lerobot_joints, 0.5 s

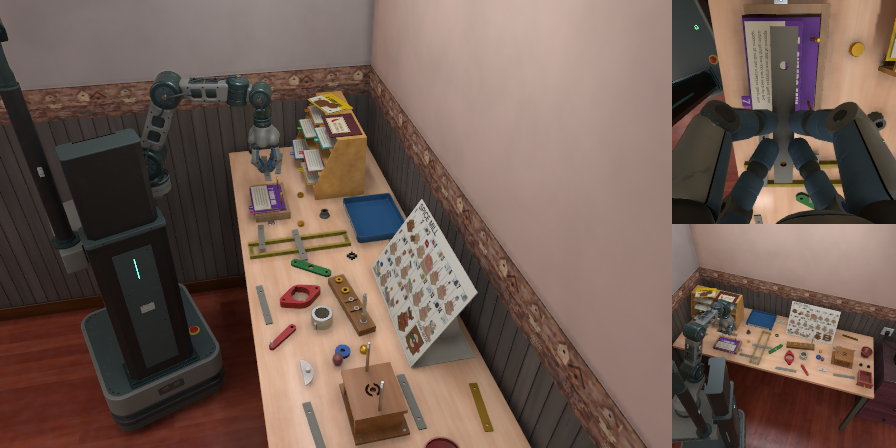R joints 103 16 16 86 1 79 35, -167 -507 188, 0 0 -100, -91 -42 0, 20, tips 0 -20 157, 19 0 158, 0 19 158, -20 0 158. Torso joints 516. Base. Camera -1662 163 1184, 67 -43 -61, -53 -85 1
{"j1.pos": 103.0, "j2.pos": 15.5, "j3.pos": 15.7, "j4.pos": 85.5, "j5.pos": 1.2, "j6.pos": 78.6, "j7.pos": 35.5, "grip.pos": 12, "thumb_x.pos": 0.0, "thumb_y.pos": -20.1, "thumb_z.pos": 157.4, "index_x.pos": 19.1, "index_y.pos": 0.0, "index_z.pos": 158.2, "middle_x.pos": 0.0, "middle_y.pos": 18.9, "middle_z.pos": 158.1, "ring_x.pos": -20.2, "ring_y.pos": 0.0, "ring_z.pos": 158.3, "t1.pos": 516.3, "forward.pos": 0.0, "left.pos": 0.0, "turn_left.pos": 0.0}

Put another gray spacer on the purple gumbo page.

{"j1.pos": 103.0, "j2.pos": 15.4, "j3.pos": 15.7, "j4.pos": 84.6, "j5.pos": 1.3, "j6.pos": 79.5, "j7.pos": 35.4, "grip.pos": 3, "thumb_x.pos": 0.0, "thumb_y.pos": -5.6, "thumb_z.pos": 150.3, "index_x.pos": -4.8, "index_y.pos": 0.0, "index_z.pos": 144.4, "middle_x.pos": 0.0, "middle_y.pos": -5.0, "middle_z.pos": 144.3, "ring_x.pos": 4.8, "ring_y.pos": 0.0, "ring_z.pos": 144.5, "t1.pos": 464.7, "forward.pos": 0.0, "left.pos": 0.0, "turn_left.pos": 0.0}
